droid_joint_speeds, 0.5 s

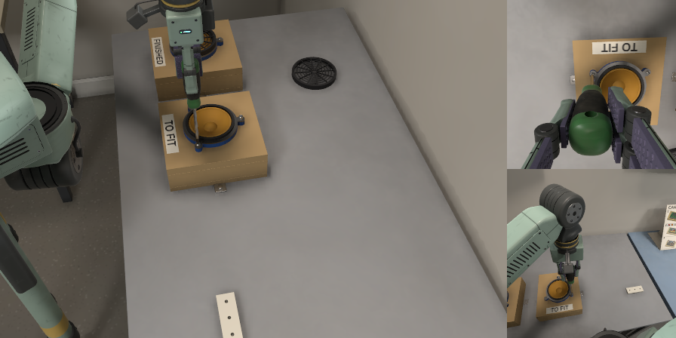R joints -58 113 45 120 44 111 128, 490 -62 261, 0 0 -100, 49 87 0, 31. Torso joints 619. Base. Camera 124 -688 873, 40 50 -77, 78 -63 0

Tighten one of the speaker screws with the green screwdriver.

[-0.22, 0.21, 0.07, -0.02, -0.09, -0.19, -1.92, 0.85, -0.002, 0.000, 0.000, 0.000]
